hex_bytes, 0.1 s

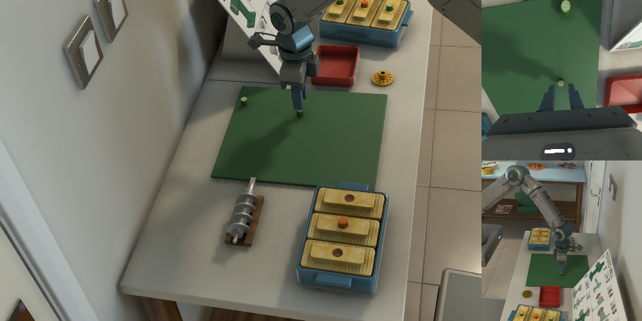R 2 991 1121, 0 100 0, 26 0 96, 25. Base. Camera 1047, -9 72 69, 99 13 0

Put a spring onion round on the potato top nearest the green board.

7F8802805800800800C51800800800
